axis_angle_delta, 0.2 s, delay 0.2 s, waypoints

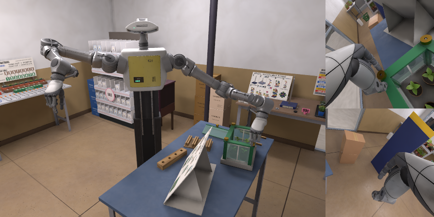R 520 -452 441, 0 0 -100, 98 -21 0, 21, tips 14 24 134, 17 77 136, 7 47 80, -11 43 71. L 551 607 186, -2 1 -100, -78 63 2, 20, tips 14 -25 134, 16 -77 136, 7 -46 78, -11 -43 70. Base. Camera 1614 0 851, -93 7 -37, 9 100 -2

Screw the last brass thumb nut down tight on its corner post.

right position: 0.1 -0.1 -0.1; rotation: 0.36 0.13 -0.92 0.8; gripper: 2.1; thumb: 0.0 0.0 0.0; index: 0.0 0.1 0.0; middle: 0.0 0.0 0.0; ring: 0.0 0.0 0.0
left position: 0.0 -0.1 0.0; rotation: 0.01 -0.04 1.00 24.5; gripper: 2.1; thumb: 0.0 0.1 0.0; index: 0.0 0.1 0.0; middle: 0.0 0.0 0.2; ring: 0.0 0.0 0.0
base: 0.0 0.0 0.0
